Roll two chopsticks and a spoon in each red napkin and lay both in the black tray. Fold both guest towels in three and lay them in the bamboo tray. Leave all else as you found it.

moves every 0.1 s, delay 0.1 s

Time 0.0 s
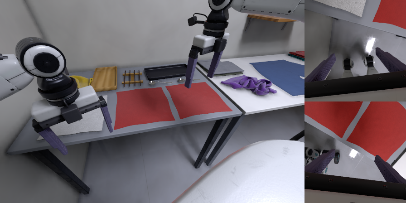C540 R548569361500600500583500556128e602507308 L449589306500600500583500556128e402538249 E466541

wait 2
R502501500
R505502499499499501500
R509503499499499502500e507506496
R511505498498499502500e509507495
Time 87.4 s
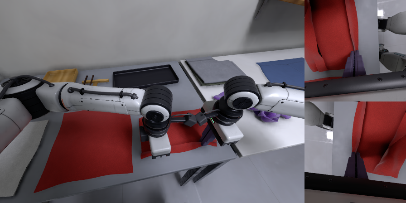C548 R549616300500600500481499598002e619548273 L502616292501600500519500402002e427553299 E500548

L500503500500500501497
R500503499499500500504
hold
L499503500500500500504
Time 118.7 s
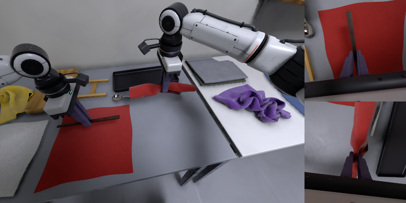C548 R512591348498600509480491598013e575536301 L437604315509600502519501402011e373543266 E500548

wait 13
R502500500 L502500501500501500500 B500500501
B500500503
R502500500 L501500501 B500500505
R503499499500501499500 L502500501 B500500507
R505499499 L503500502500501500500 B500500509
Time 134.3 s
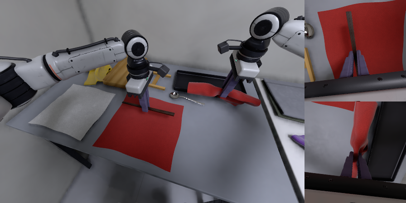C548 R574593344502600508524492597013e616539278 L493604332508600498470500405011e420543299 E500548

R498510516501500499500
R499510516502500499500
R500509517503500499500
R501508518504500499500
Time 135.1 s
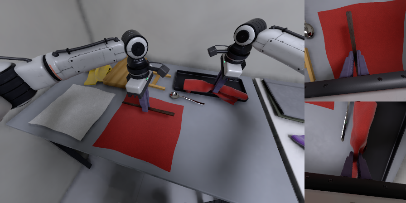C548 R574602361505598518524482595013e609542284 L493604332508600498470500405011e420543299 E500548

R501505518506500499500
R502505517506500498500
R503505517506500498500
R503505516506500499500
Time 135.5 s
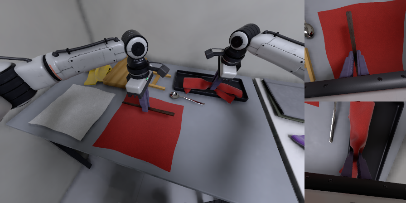C548 R575604368507596525523474594013e608542285 L493604332508600498470500405011e420543299 E500548

R503504515505500499500
R503503515505500499500
R503504515505500499500
R503504515505500499500
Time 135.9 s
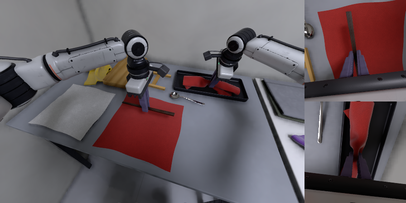C548 R576606374508594533523466591013e606544286 L493604332508600498470500405011e420543299 E500548

R503504515505500499500
R503504514505500499500
R503504513505500499500
R503503513504500499500
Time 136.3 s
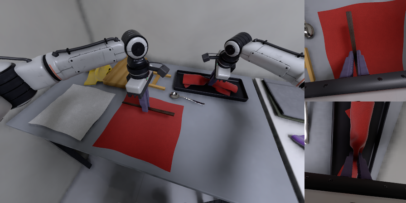C548 R577608381510591539522460589013e604546287 L493604332508600498470500405011e420543299 E500548

R504503512504500499500
R503503511504500499500
R502503509503500499500
R501502507
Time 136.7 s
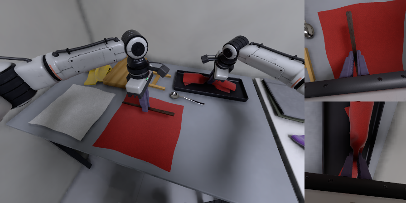C548 R579610386511589544521454586013e602547288 L493604332508600498470500405011e420543299 E500548

R501501504501500500500
R501500502501500500500
hold
hold
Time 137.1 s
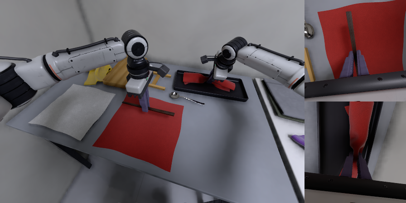C548 R579610388512588545521453586013e602548288 L493604332508600498470500405011e420543299 E500548

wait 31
R500500501
R501500502
R501500504501500500500
R502501506502500500500
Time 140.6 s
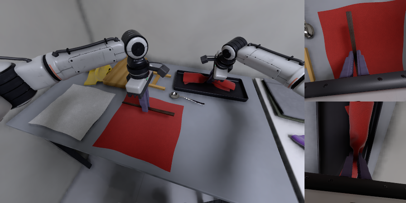C548 R579610388512588545521453586013e602548289 L493604332508600498470500405011e420543299 E500548

R503502507502500499500
R503501507502500499500
R502502507
R502503506501500500500
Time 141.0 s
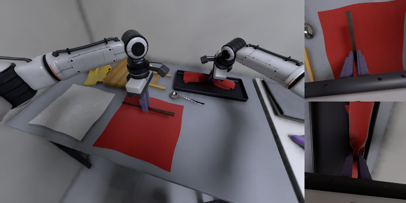C548 R580611391512587548521451585013e601548289 L493604332508600498470500405011e420543299 E500548

R501503504
R501503503
hold
R500502501
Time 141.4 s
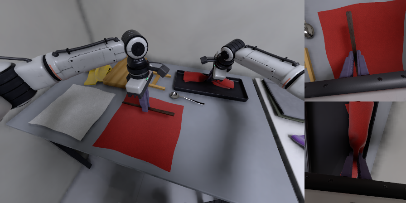C548 R581612393512587548521450584013e599549290 L493604332508600498470500405011e420543299 E500548

hold
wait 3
R500500500500500500517
hold
hold
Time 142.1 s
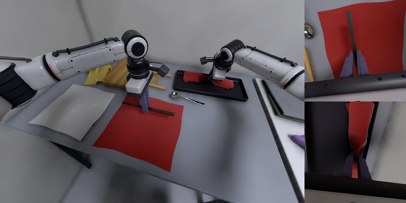C548 R581613393512587548521450584013e599549290 L493604332508600498470500405011e420543299 E500548

hold
hold
hold
hold
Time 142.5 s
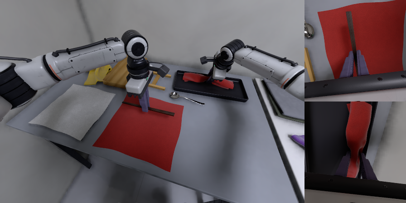C548 R581612393512587549521450584030e599549290 L493604332508600498470500405011e420543300 E500548

R501501500
hold
R501500501
R501499501
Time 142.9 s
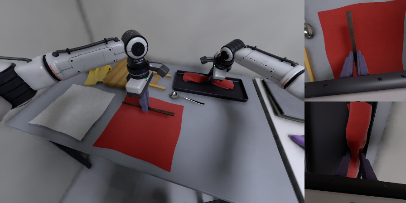C548 R581612393512587548521450584030e599549290 L493604332508600498470500405011e420543300 E500548

R500498500
R499496500
R499492498
R499490495
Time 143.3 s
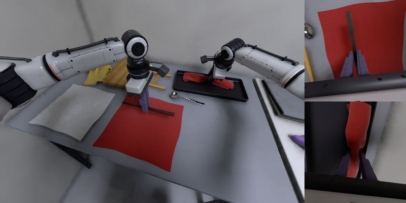C548 R581611393512587548521450584030e599549290 L493604332508600498470500405011e420543299 E500548

R499487493e508491497
R498485492
R495486490499500500500
R493488489497500501505
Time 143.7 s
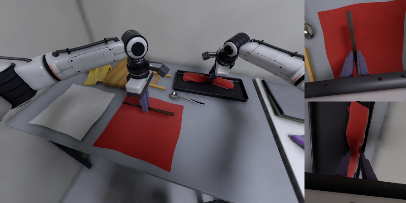C548 R580605390512587549521450584030e602545289 L493604332508600498470500405011e420543300 E500548

R488490486494500502500
R483492482492501502500
R478494479490501502500
R475495477489501503500
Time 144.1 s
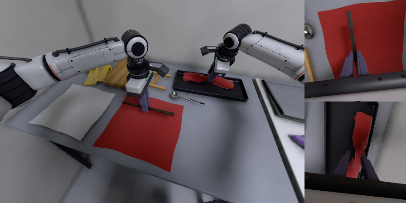C548 R573601382510592538523460589035e601542290 L493604332508600498470500405011e420543300 E500548

R474495476488501503500
R474495476487501503500
R476496478488502503500
R479496481490502503500
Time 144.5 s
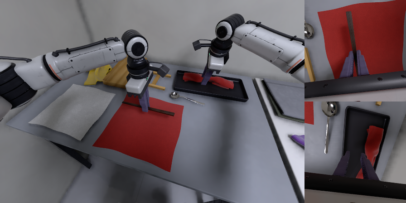C548 R562598371506598521526478594035e596540293 L493604332508600498470500405011e421543299 E500548

R485497486493501502500
R491498491495500501500
R496499496
R498500499
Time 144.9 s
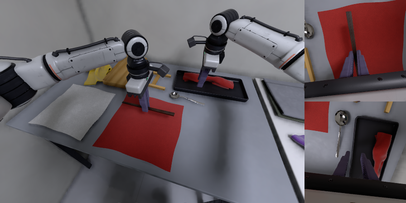C548 R557597367505599513527486595035e593540295 L493604332508600498470500405011e420543299 E500548

hold
hold
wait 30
R499501499 L500501499
R497502498499500500500 L500503498
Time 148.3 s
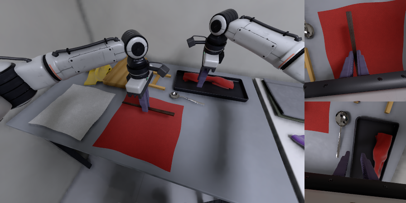C548 R557597367504599513527486595035e593540295 L493604332508600498470500405011e420543299 E500548

R493504496498501501500 L500505496
R489506494497501501500 L500507495
R487507493497501501500 L500510494
R486508492497501501500e495500502 L499511493
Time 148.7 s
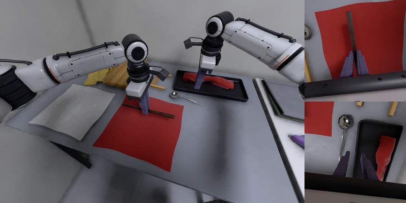C548 R552600365503599510529490595035e591541295 L493607329508600498470500405011e419545299 E500548

R485508491497501501500 L499510493
R484508491497501501500 L500510495
R485509491496501501500 L500511497
R486509492496501502500 L500511499
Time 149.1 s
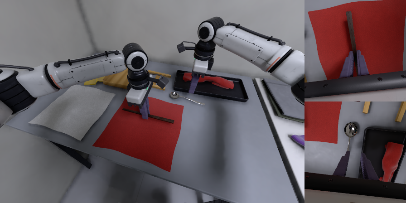C548 R546604361502600504530495595035e588542297 L493612327508600498470500405011e418548298 E500548

R486507493497501502500 L500509499
R488506494497501501500 L500508499
R492505495 L500506499
R495503497 L500503500
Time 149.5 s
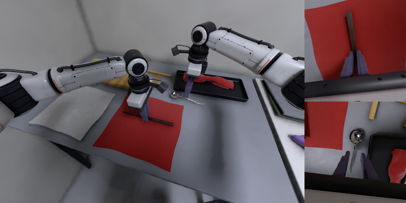C548 R541606358500600500532500595035e585544297 L493615327508600498470500405011e418550298 E500548

R498501499
L500500500
hold
hold
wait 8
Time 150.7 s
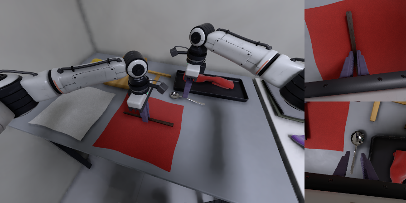C548 R540607358500600500532500595035e585544297 L493616327508600498470500405011e418550298 E500548

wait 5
R500501500 L500500500500499500511
R500502499
R500505499
R501507500
R501509500
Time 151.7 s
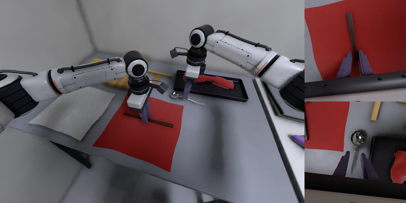C548 R540609357500600500532500595035e585545297 L493616327508600498471500404022e418550298 E500548

R501510499
R501510499 L500499500
R501510499 L500497500
R500509500 L500492500
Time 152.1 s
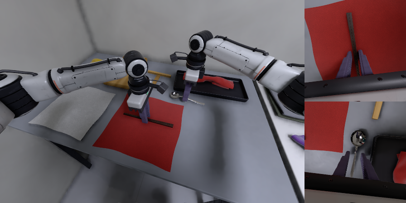C548 R541613357500600500532500595035e585547297 L493615327508600498471500404022e418550298 E500548

R500507500 L500487500
R500505500 L498483502
R501503500 L495482505500500500520
L489485512500500501500
